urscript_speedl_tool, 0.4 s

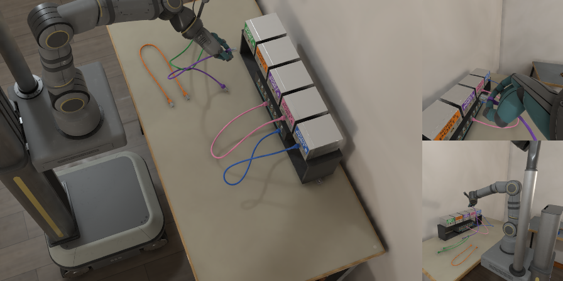R 77 1233 898, 66 72 23, 34 0 -94, 2, tips 15 29 91, 15 49 92, 6 37 53. Base. Camera 2351, 2 89 45, 100 -2 0

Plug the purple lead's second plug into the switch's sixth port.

speedl(in_tool([0.000, 0.003, 0.000, 0.00, 0.00, 0.00]), a=5)
rq_move(255)
set_thumb([0.000, 0.000, 0.000])
set_index([0.000, 0.000, 0.000])
set_middle([0.000, 0.000, 0.000])
set_base([0.000, -0.235, 0.003])
